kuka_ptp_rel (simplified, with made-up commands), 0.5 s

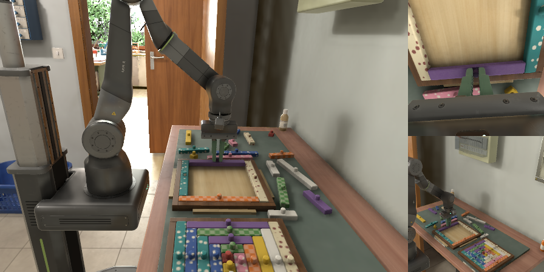R joints -10 20 109 0 50 -80, 415 -5 55, 1 0 -100, -100 1 -1, 10. Torso joints 501. Base. Camera 326 -776 427, 5 93 -36, 100 -4 4

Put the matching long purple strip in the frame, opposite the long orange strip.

PTP_REL {A1 -0.10, A2 0.88, A3 -0.18, A4 0.43, A5 -0.22, A6 -0.22}
GRIP(26.1)
